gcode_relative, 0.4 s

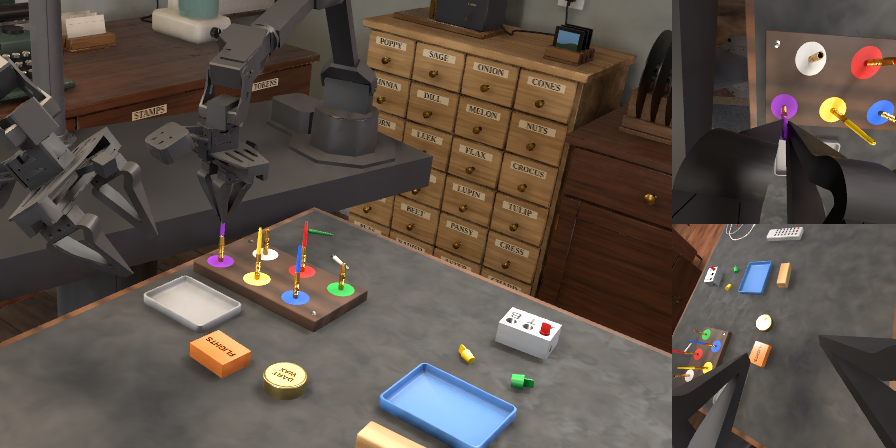R 514 -234 201, 42 49 -77, 62 -77 -15, 66. L 302 23 91, 0 -1 -100, 100 1 0, 4. Camera 1185 -601 597, -65 63 -42, 65 75 10

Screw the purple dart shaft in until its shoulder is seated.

T2 G91 G1 X-0.8 Y-0.1 Z0.0 A0.3 B-0.3 C-49.0 S0.0
